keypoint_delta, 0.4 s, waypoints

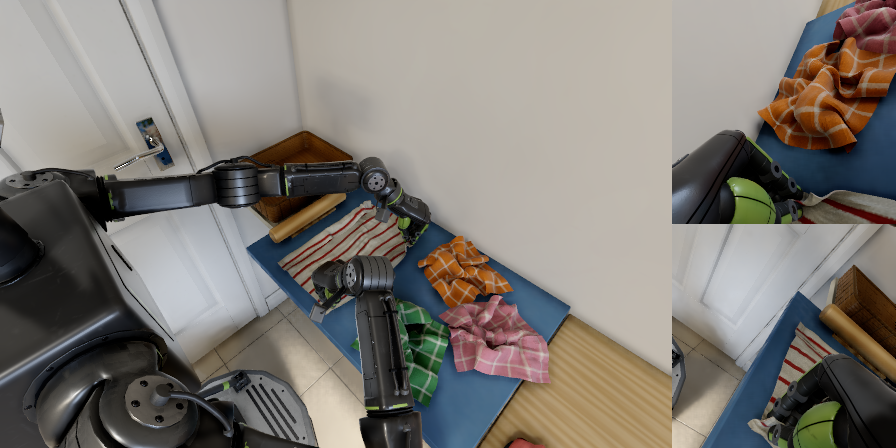R -43 653 391, 1 100 1, -67 0 75, 0, tips 14 39 125, 22 51 126, 4 51 126, -13 47 121, -28 48 109. L 166 653 572, 0 100 1, -100 0 6, 0, tips 16 -38 125, 24 -49 125, 4 -47 125, -13 -47 122, -28 -49 110. Base. Camera 669, -3 72 69, 100 4 0

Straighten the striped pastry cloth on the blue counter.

R502492499496500502496500502t503525490i498488495m501492496r500501501l500500500 L499492502494500500502500500t501473489i495514494m500506497r500500500l500499500 B500500500
